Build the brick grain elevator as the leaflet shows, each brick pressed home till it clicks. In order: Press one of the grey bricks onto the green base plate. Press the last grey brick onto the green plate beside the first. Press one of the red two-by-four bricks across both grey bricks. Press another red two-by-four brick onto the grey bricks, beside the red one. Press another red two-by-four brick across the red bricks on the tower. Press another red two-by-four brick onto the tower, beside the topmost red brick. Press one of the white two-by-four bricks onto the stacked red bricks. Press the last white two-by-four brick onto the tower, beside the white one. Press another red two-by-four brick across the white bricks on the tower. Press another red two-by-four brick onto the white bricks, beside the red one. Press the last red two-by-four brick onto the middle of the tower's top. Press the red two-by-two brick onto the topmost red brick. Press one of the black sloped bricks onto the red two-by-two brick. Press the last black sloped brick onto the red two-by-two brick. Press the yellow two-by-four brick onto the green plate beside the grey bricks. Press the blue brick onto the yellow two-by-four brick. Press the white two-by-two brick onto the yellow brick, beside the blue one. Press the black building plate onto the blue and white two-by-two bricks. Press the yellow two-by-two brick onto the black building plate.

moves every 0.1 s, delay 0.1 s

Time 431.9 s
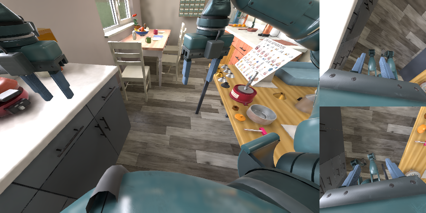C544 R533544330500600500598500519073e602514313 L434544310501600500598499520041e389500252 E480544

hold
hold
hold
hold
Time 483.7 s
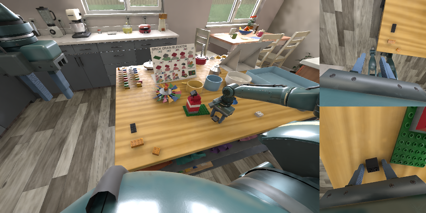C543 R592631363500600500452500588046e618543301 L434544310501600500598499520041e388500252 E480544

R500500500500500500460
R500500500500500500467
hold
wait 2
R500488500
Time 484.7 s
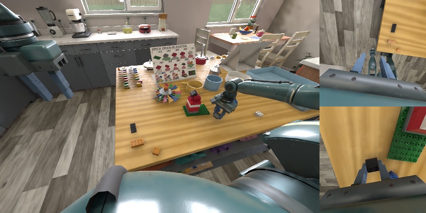C543 R591621363500600500452500588031e620541298 L434544310501600500598499520041e388500252 E480544

R495464503499514500500
R494475504499518500500
R494483504500519500500
R494489504500519499500
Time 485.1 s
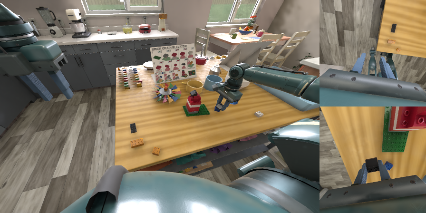C543 R590605364500600500469500595031e621539297 L434544310501600500598499520041e389500252 E480544

R494492504500519499500
R494495504500519500500
R494496503500519500500
R494496503500519500500
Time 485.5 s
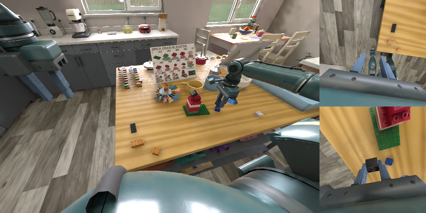C543 R587601366500600500497500600031e619538299 L434544310501600500598499520041e389500252 E480544

R494496504500519500500
R494496504500519500500
R494496504500519500500
R494496504500519500500
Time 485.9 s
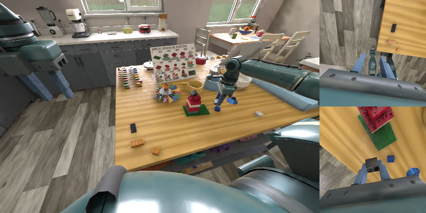C543 R585599367500600500525500597031e618539301 L434544310501600500598499520041e389500252 E480544

R494496504500519500500e497496506
R494496503500519500500
R494495503500519500500
R494496503500519500500
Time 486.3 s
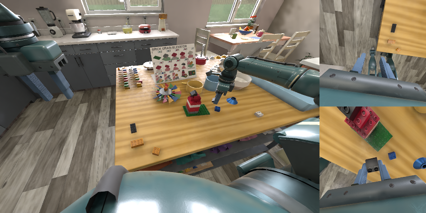C543 R582598369500600500551500586031e617538303 L434544310501600500598499520041e388500252 E480544

R494496504500519500500
R494496504500520500500
R494495504500519500500
R494495504500519500500
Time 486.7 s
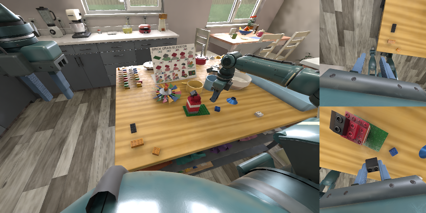C543 R580596370500600500573500568031e615538305 L434544310501600500598499520041e388500252 E480544

R494496503500519500500
R494496503500519500500
R494496504500519500500
R494496504500519500500
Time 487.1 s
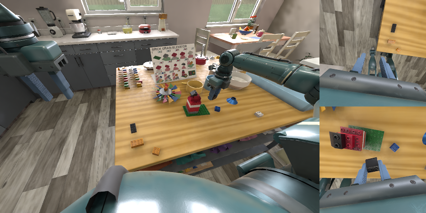C543 R577594372500600500589501546031e614538306 L434544310501600500598499520041e388500252 E480544

R494496504500518500500
R496497502500511500500
hold
hold
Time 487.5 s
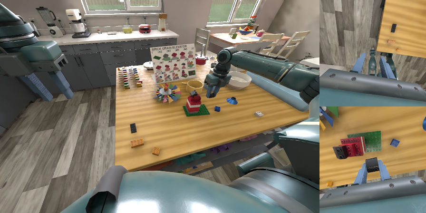C543 R575593373499600500597501524031e612538308 L434544310501600500598499520041e388500252 E480544

R501500500500500500500
R500500500500502500500
R498499501500508499500
R495497503500515499500
R494496504500518500500e496496505
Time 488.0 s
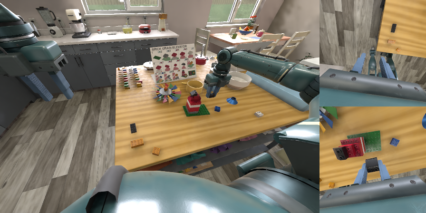C543 R575593373499600500598501521031e612538308 L434544310501600500598499520041e388500252 E480544

R494495504500519500500
R494496504500519500500
R494496504500519500500
R494496504500519500500
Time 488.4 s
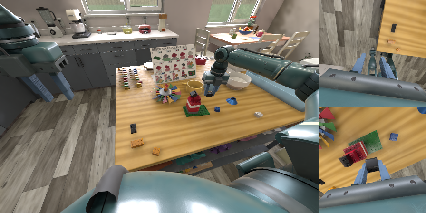C543 R572591375500600500600500494031e610537311 L434544310501600500598499520041e388500252 E480544

R493496503500519500500
R494496503500519500500
R494495504500519500500
R494495504500519500500
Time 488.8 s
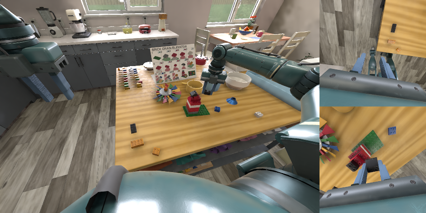C543 R570590376500600500593500464031e608537312 L434544310501600500598499520041e388500252 E480544

R493496504501519500500
R494496504501519500500e496496504 Le501500500
R494496504500519500500
R494496504500519500500
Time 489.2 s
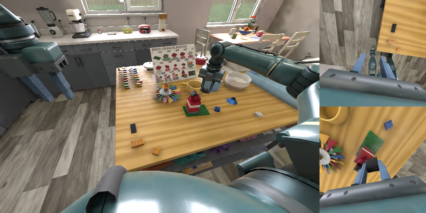C543 R567588378499600500579501439031e606536314 L434544310501600500598499520041e388500252 E480544

R494497503500519500500
R495498503500519500500
R494499503500520500500
R494500504500519500500
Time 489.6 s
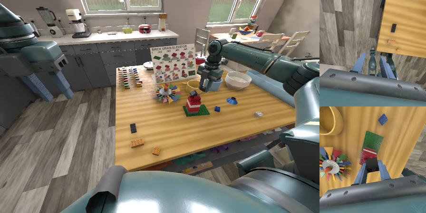C543 R565586380499600500559501420031e604535316 L434544310501600500598499520041e388500252 E480544

R494500504500519500500
R494501504500519500500
R494502503500519500500
R495503503500517500500
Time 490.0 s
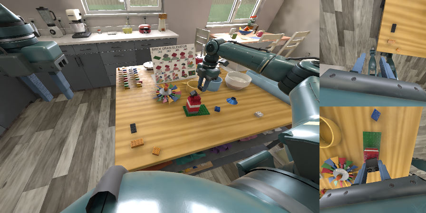C543 R562586381499600500535501406031e602536318 L434544310501600500598499520041e388500252 E480544

R496503503500514500500e496498502
R497502502500510500500e497498502
R497501501501507500500
hold
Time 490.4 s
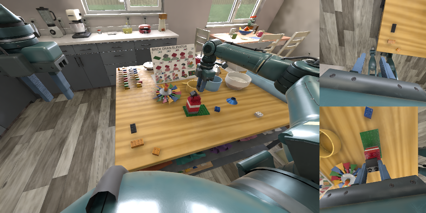C543 R560587382499600500514500401031e600536319 L434544310501600500598499520041e388500252 E480544

hold
hold
hold
hold
R502509500499500498500
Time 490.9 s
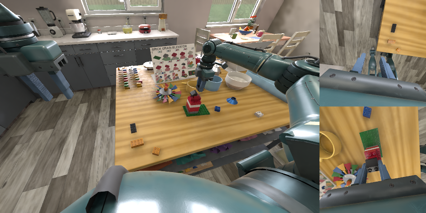C543 R560587382499600501511501401031e600535319 L434544310501600500598499520041e389500252 E480544

R503517501499500497500
R501518501499500497500
R499514500
R499508499
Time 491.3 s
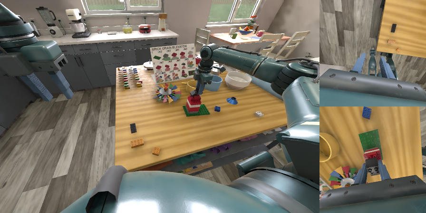C543 R560592383502600500511500401031e599537319 L434544310501600500598499520041e389500252 E480544

R500504500
hold
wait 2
R500500499
hold
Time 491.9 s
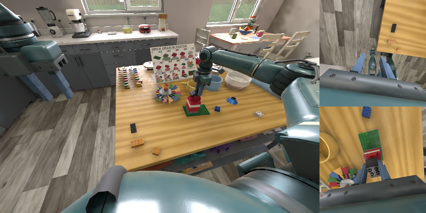C543 R560594383503600500511500401031e599538320 L434544310501600500598499520041e389500252 E480544

R500501500
hold
R500502500
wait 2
R500507500
R500513500
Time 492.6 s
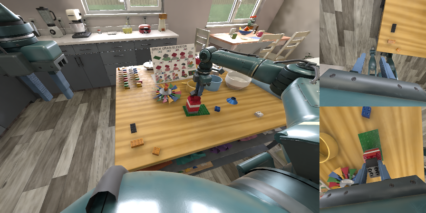C543 R560595383503600500511500401031e599538320 L434544310501600500598499520041e389500252 E480544

R500514500
R500516500
hold
hold
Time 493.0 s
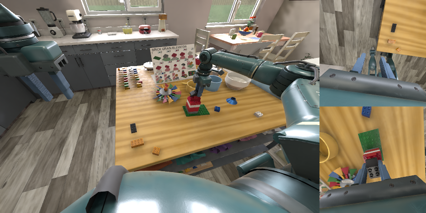C543 R560596383502600501511501401031e599539320 L434544310501600500598499520041e389500253 E480544

hold
hold
hold
R500508500 L491507499
R500501500500500500510 L481515496
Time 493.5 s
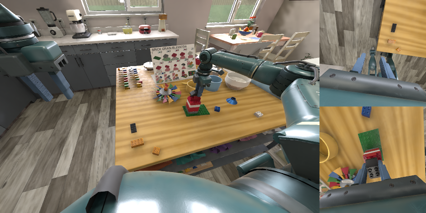C543 R560596383502600501511501401031e599539320 L434544310501600500598499520041e389500253 E480544

R500500500 L475529493
R500497500 L474539491
R499487500e500492501 L475547490
R496477499500498500540 L476550491
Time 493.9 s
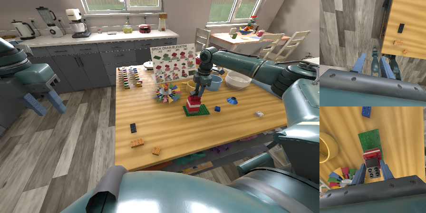C543 R560595382502600501511501401041e600539319 L423557306500600500598500520041e382507246 E480544

R487478491500492499540 L478552492e487522486
R477484483501486499538 L479552492500501500500
R471492479501483499500 L479551492
R469498477501482499500 L478550492
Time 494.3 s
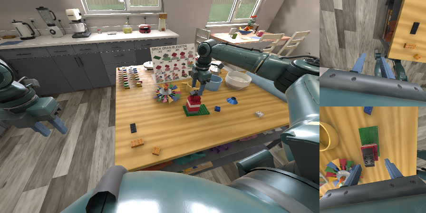C543 R553586378503600502525502403072e600535319 L414579303500600500598500520041e376517240 E480544

R468501477501481499500 L477546492
R468501477501481500500 L476541491e494516487
R468500477501481500500 L479530492e496510489
R468500477501481499500 L483518494
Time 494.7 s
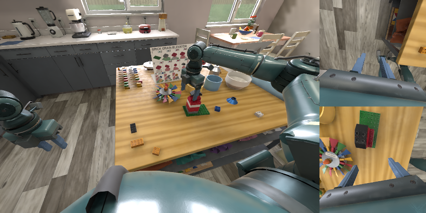C543 R540587368503600505550503413087e598535320 L404598299500600499598500520041e372526235 E480544

R468500477501482499500e490496506 L488509496
R469500477501482499500 L491504497
R469500477501481499500
R468500477501481499500
